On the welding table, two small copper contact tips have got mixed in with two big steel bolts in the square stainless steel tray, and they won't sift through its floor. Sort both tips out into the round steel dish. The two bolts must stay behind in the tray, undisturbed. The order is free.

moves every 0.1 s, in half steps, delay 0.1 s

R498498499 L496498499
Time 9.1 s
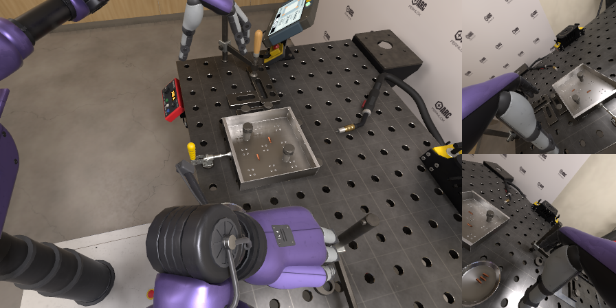C557 R526651282500600500597500523168t526482716i537682718m507683719r478684713l451681680e481614158 L486627432500600500403500476168t526519716i537317718m507317719r478316713l451319680e367610491

L498498499i499500500m500503500
Li497500500m500534497r500518502l500504502
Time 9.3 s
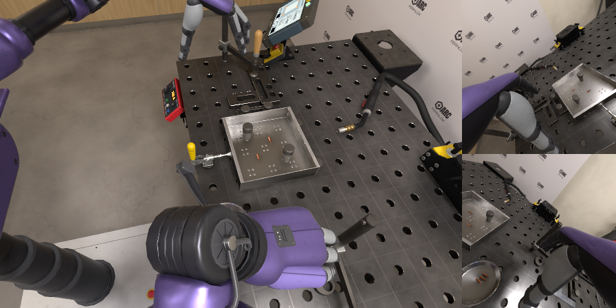C557 R526651282500600500597500523168t526482716i537682718m507683719r478684713l451681680e481614158 L486627432500600500403500476168t526519716i537317718m507317719r478316713l451319680e367610491

R496498499 Li493500500m501577474r501572489l503539511
Li492500499m503594433r503603448l510593492
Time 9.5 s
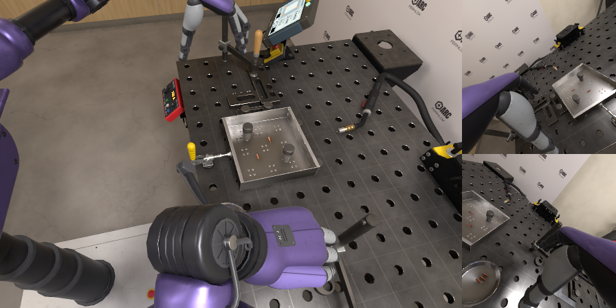C557 R526651282500600500597500523168t526482716i537682718m507683719r478684713l451681680e481614158 L487627432499600500403500476155t526519716i533318718m507357714r478344714l452331685e368610491

Li493500499m503567425r504587407l513606444
Lm503528447r503539419l509567421
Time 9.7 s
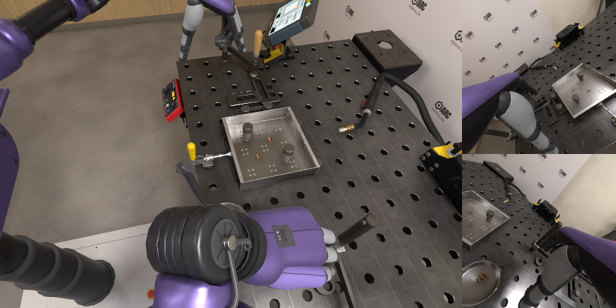C557 R526651282500600500597500523168t526482716i537682718m507683719r478684713l451681680e481614158 L487627432499600500403499476123t526519716i528322719m509418657r481423660l460415670e368610491

Lr502507458l502518438
Lm501502489l500499476
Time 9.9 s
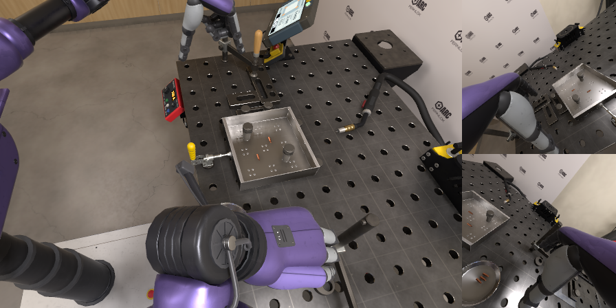C557 R526651282500600500597500523168t526482716i537682718m507683719r478684713l451681680e481614158 L487627432500600501403500476119t526519716i527323719m511424638r482430619l463434614e368610491

Lm500500492r501500497l500497492
R498496496 L500500497t500493501i500508500l501499495
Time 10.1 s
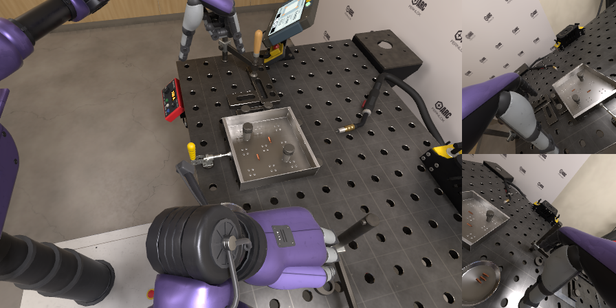C557 R526651282500600500597500523168t526482716i537682718m507683719r478684713l451681680e481614158 L487627432500600500403500476119t526519716i527323719m511424632r483430617l462433609e368610491

R499490487 L505502493t500489501i500512500
R503484475 L511508491t500486501i500512500l501500498
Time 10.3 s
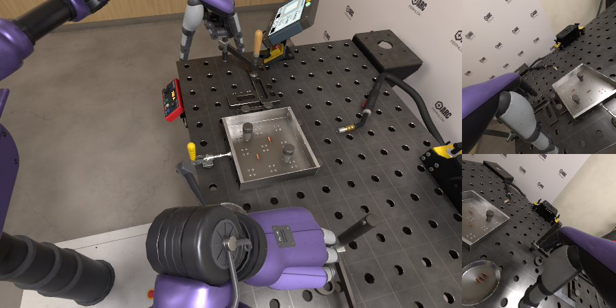C557 R526650281500600500597500523168t526482716i537682718m507683719r478684713l451681680e481614157 L487627431500600500403500476108t527512717i527331720m511424630r483430616l463432605e368610490

R508478461 L519512487t500487501i500511500
R510474451 L524516483501498498500t500487500i500513500
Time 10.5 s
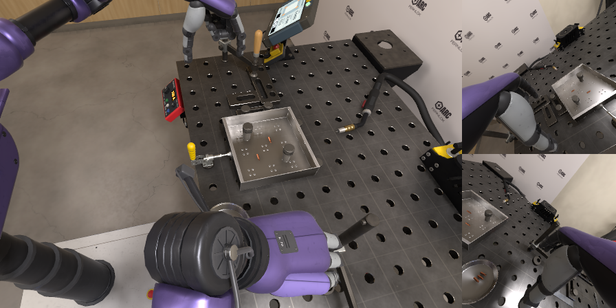C557 R527648277500600500597500524168t526481716i537682718m507683719r478684713l451681680e479613153 L490629430499600500403500476097t527503718i527337719m511424630r483430616l463432605e370611490

R511468439 L529518479501496498500t500488500i500513500
R513464430 L533522477502494497500t500489500i500512500
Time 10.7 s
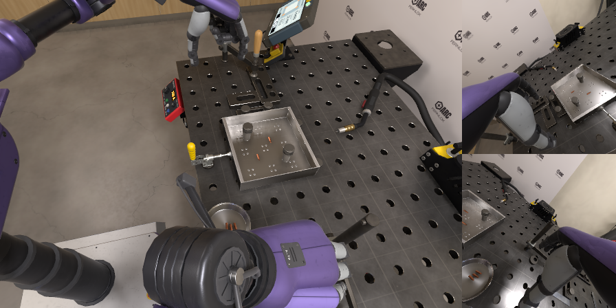C557 R528645271500600500597500524168t526481716i537682718m507683719r478684713l451681680e477612148 L493631428499600500403500475083t527495718i527347719m511424630r483430616l463432605e374612488

R515460430e478490455 L539526473502494497500t500489500i500512500
R514466436 L542530471503490495500t500489500i500512500
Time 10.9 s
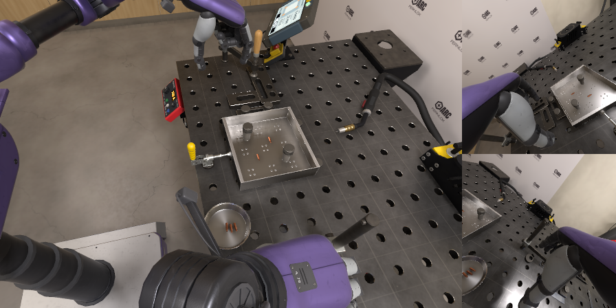C557 R530641263500600500597500524168t526481716i537682718m507683719r478684713l451681680e474611142 L497634426500600501404500472073t527489718i527354719m511424630r483430616l463432605e378613486

R510470448 L549532469503488495500t500490500i500512500
R506476460 L552534465503488495500t500490500i500512498
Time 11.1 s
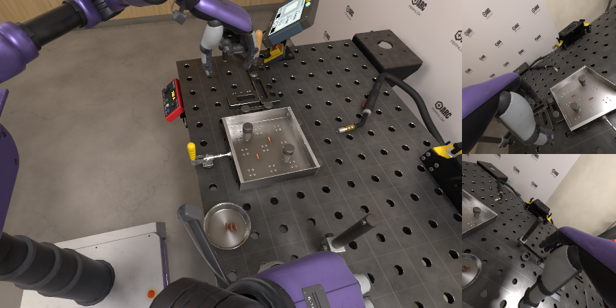C557 R532638257500600501597500524168t526481716i537682718m507683719r478684713l451681680e471610137 L503638423501600502405501468063t527482718i527362719m511424630r483430616l463432605e384614483

R505482472 L553536467505488493500t500490500i500512492
R502490484 L553536467503488492500t499490500i500511487e558518460
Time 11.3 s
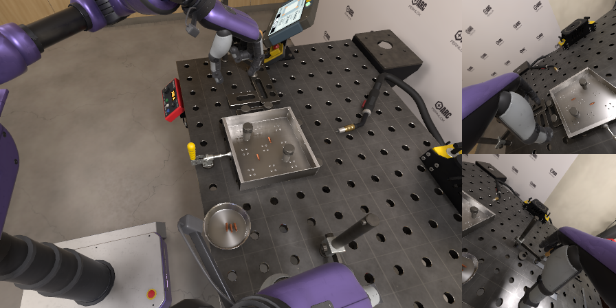C557 R532636254500600501597500524168t526481716i537682718m507683719r478684713l451681680e470609135 L509642419501600503407502464052t527476718i527371716m511424630r483430616l463432605e390616479

L552536465503488492500t500490498i502512481
L553534467505488493500t500490491i502510486
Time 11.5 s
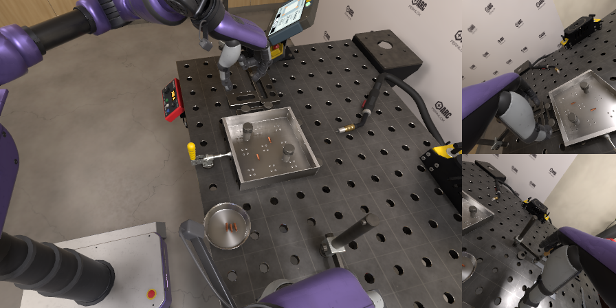C557 R533636253500600500597500524168t526481716i537682718m507683719r478684713l451681680e470609135 L515646416502600504409504459042t526469717i527379705m511424630r483430616l463432605e395617475

L552536465505488493500t501490485i502510493
R498498499 L552538465503488492500t500493487i501509499
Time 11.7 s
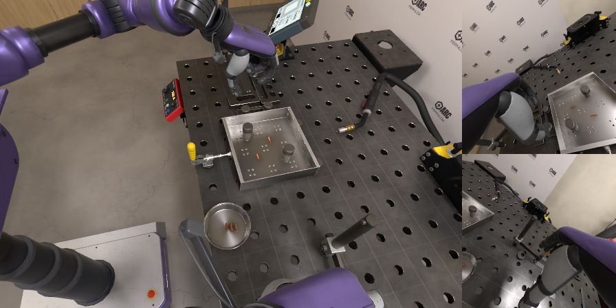C557 R533636253500600500597500523168t526481716i537682718m507683719r478684713l451681680e470609135 L522650412503600505411505455031t527462709i529384698m511424629r483430616l463432605e401618471

L549542469504488491500t500496491i501511500
L546546469506488492500t502489492i501506500
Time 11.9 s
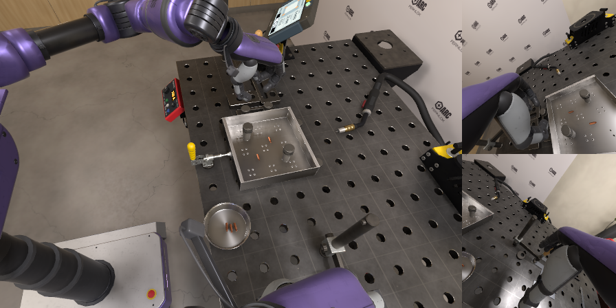C557 R533636253500600500597500523168t526481716i537682718m507683719r478684713l451681680e470609135 L527655409504600506413507451025t527458702i530390698m511424629r483430616l463432605e406621466

L542550471505488493500t502489494i500505500
L537556475503488492500t502490496i500503500e540528455
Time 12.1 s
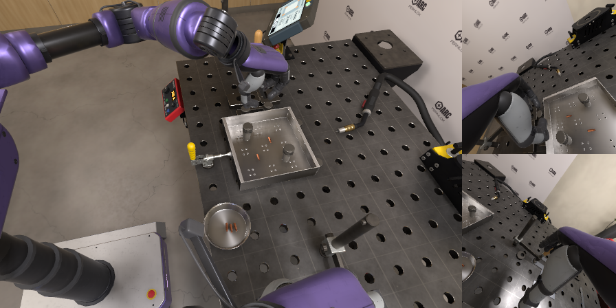C557 R533636253500600500597500523168t526481716i537682718m507683719r478684713l451681680e470609135 L533660406505600508416508447016t529451697i530393698m511424629r483430616l463432605e411623461

L531560478503490492500t500494499e529532462
L523562482503492492500t500496499e520540468
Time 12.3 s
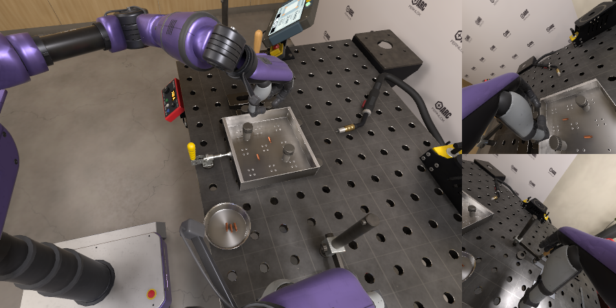C557 R533636253500600500597500523168t526481716i537682718m507683719r478684713l451681680e470609135 L537667404505599509418510443011t529447696i530394699m511424629r483430616l463432605e414625458

L519560487t500498499i501501499m499499501e513540475
L514558490t501496499i502504498m499499499r499499498l500500498e509536480
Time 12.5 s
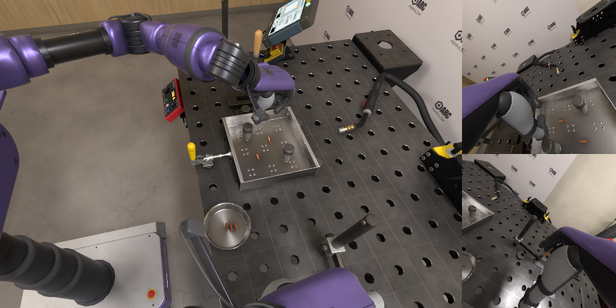C557 R533636253500600500597500523168t526481716i537682718m507683719r478684713l451681680e470609135 L539674403507599510420511442009t529445695i530394699m511424629r483430616l463432605e415629455

L506554495t500499500i501501499m499499501r499500500l500500499e506532485
L502546497t500499500i500502499
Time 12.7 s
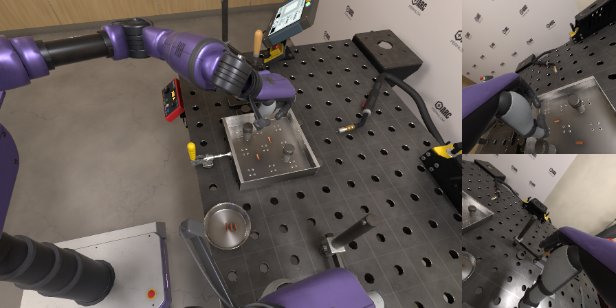C557 R533636253500600500597500523168t526481716i537682718m507683719r478684713l451681680e470609135 L540680402506599510420511442006t530443695i532396697m510424629r482430615l463432604e415631455

L500536497t501495499i501506498m500500497r500499497l501499497
L498530499t500499500i500500501m500500501r500500501l501500501
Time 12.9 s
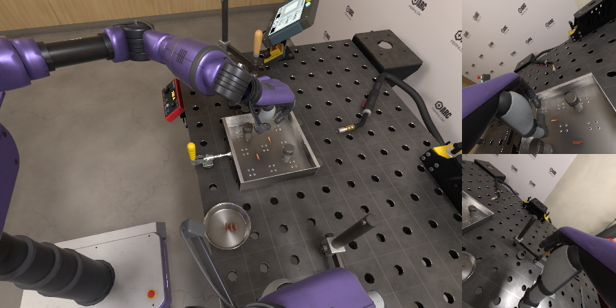C557 R533636253500600500597500523168t526481716i537682718m507683719r478684713l451681680e470609135 L541685402507599510420512442005t530442695i532397697m510424629r482430615l463431603e415634455

L498524499t500496499i500503499m500500498r500500498l501500499
L498518499t499500501i499497501m500500503r500500502l500501502
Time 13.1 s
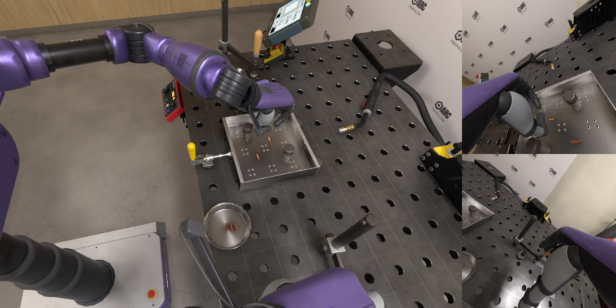C557 R533636253500600500597500523168t526481716i537682718m507683719r478684713l451681680e470609135 L541688402508599510420512442003t530440695i532398697m510424629r483430615l463432603e414636455

L497510498l500500501
L496504499m499500502
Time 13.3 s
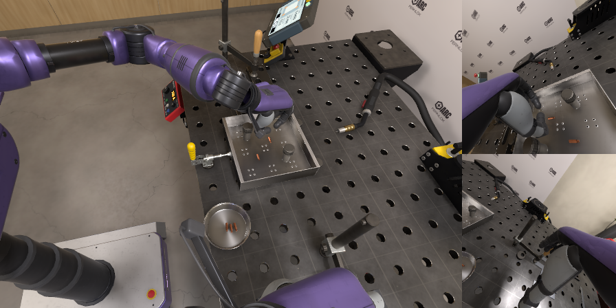C557 R533636253500600500597500523168t526481716i537682718m507683719r478684713l451681680e470609135 L541689402508599510419512442003t529440695i532397697m510424630r483430615l463432604e414636455

hold
hold
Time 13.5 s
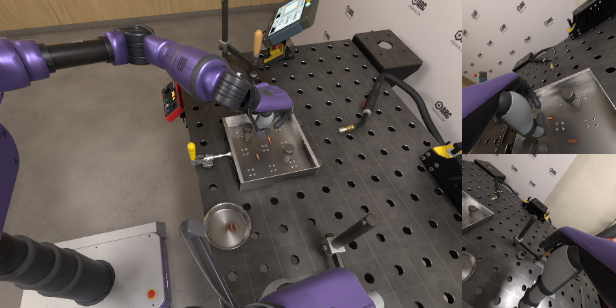C557 R533636253500600500597500523168t526481716i537682718m507683719r478684713l451681680e470609135 L541690402508599510420512442003t529440696i532396698m510424630r483430615l462432604e414637455

L498496499i500499500
Li501499500m499500500
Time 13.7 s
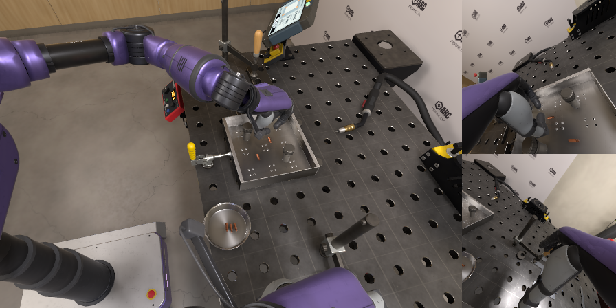C557 R533636253500600500597500523168t526481716i537682718m507683719r478684713l451681680e470609135 L541690402508599510420512442004t529440696i532396698m509424630r483429615l462432604e414637455

hold
Lm499500500
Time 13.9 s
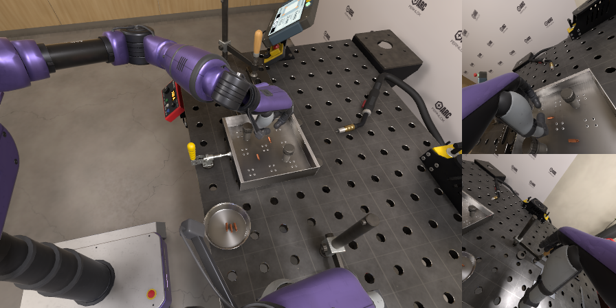C557 R533636253500600500597500523168t526481716i537682718m507683719r478684713l451681680e470609135 L541689402508599510420512442004t529440696i533396698m509424630r483429615l462432604e414637455

R496496499 L496496499
hold
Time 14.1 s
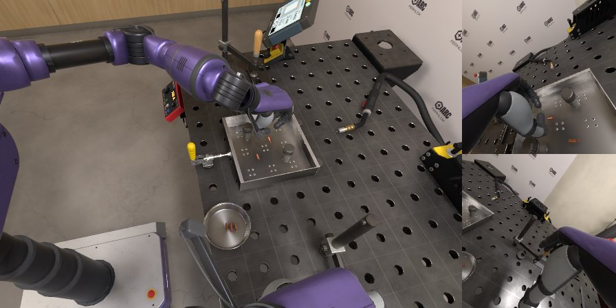C557 R533636253500600500597500523168t526481716i537682718m507683719r478684713l451681680e470609135 L541689402508599510420512442004t529440696i533395698m508424630r483429615l462432604e414637455

R496496499
hold
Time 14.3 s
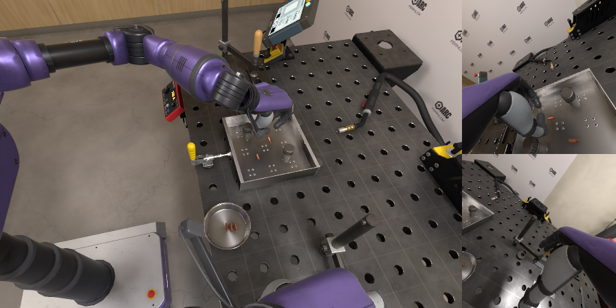C557 R532636253500600500597500523168t526481716i537682718m507683719r478684713l451681680e470609135 L541689402508599510420512442004t529440696i533395698m508424630r483429615l462432604e414637455

hold
L498516499
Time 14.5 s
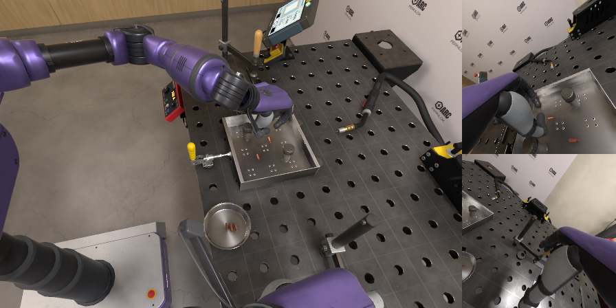C557 R532636253500600500597500523168t526481716i537682718m507683719r478684713l451681680e470609135 L541689402508599510420512442004t529440696i533395698m508424630r483429615l462432604e414637455

L500536497500498500500
L500552497e507524483
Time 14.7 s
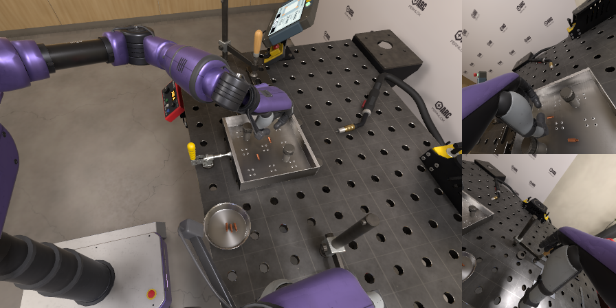C557 R532636253500600500597500523168t526481716i537682718m507683719r478684713l451681680e470609135 L541693402507599510420512441004t529440696i533395698m508424630r483429615l462432604e414639454

L498554499m499500500
L497546498i501500500
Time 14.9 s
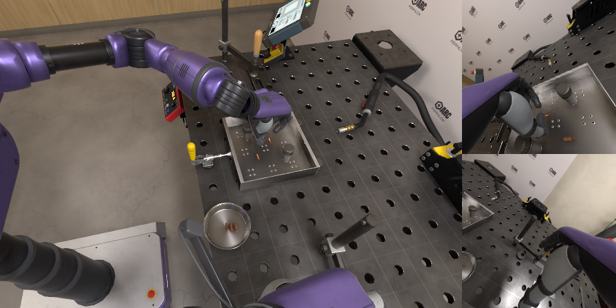C557 R533636253500600500597500523168t526481716i537682718m507683719r478684713l451681680e470609135 L541699401507599510420512441004t529440696i533395698m508424630r483429615l462432604e413640454

L497534498
L498522499
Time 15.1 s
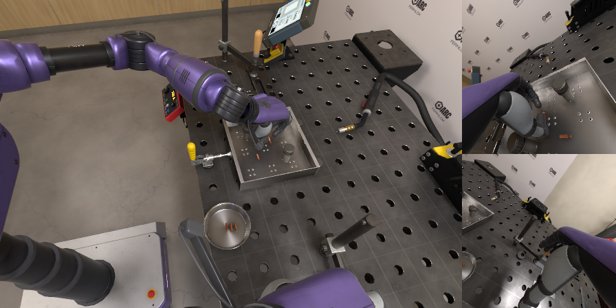C557 R532636253500600500597500523168t526481716i537682718m507683719r478684713l451681680e470609135 L541703401507599510420512441004t529440696i534395698m508424630r483429615l462432604e413643454

L497514500
L496506499
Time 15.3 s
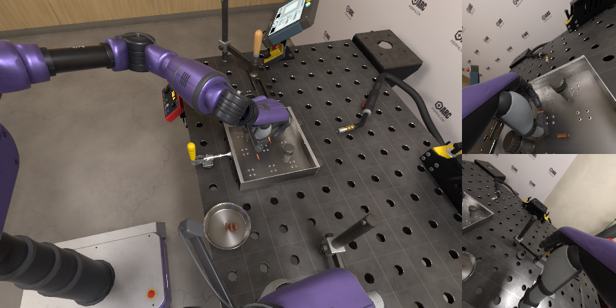C557 R532636253500600500597500523168t526481716i537682718m507683719r478684713l451681680e470609135 L541705401508599510420512441004t529440695i534395698m508424630r483429615l462432604e412644453

hold
hold
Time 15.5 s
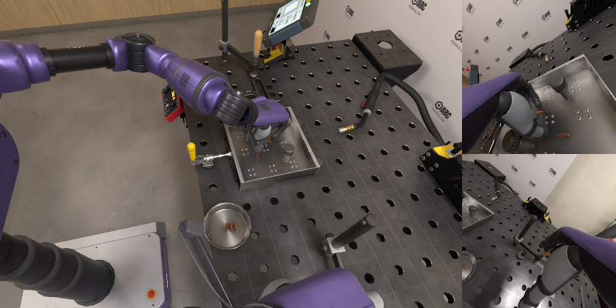C557 R532636253500600500597500523168t526481716i537682718m507683719r478684713l451681680e470609135 L541705401508599510420512441003t529439695i534395698m508424630r483429615l462432604e412644454

hold
hold
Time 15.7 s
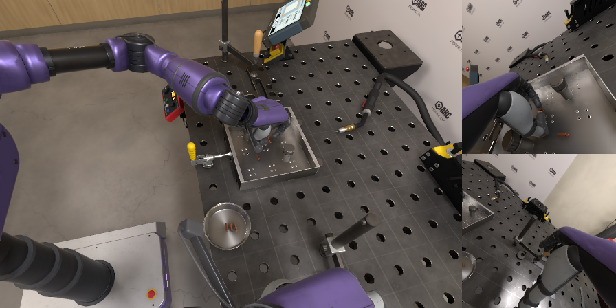C557 R532636253500600500597500523168t526481716i537682718m507683719r478684713l451681680e470609135 L541705401508599510420512441003t529439695i534395698m508424630r483429615l462432604e412644454

Lt500496500i500504500
hold
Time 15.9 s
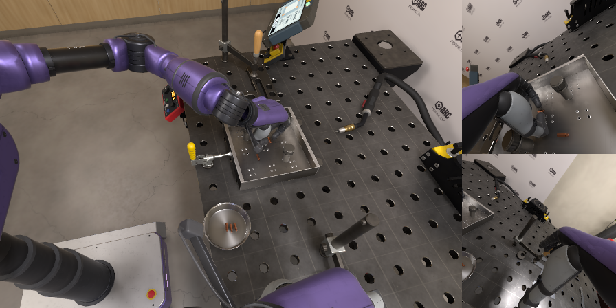C557 R532636253500600500597500523168t526481716i537682718m507683719r478684713l451681680e470609135 L541705401508599510420512441003t529439695i534396698m508424630r483429615l462432604e412644454

Li500504500
Lt500497500i500504500
